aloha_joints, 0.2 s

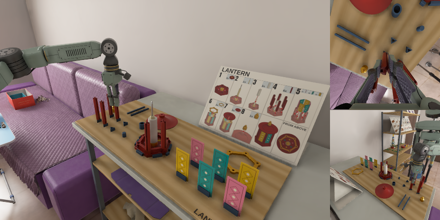R joints -26 106 88 78 75 95 27, 795 -148 117, 0 0 -100, -98 -17 0, 17. Torso joints 579. Base. Camera 116 -719 480, 82 38 -43, 42 -91 0
[-0.447, 1.852, 1.533, 1.354, 1.302, 1.663, 0.472, 0.14, 0.579, 0.000, 0.000, 0.000]

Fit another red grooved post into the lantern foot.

[-0.432, 1.879, 1.515, 1.324, 1.283, 1.694, 0.487, 0.08, 0.579, 0.000, 0.000, 0.000]
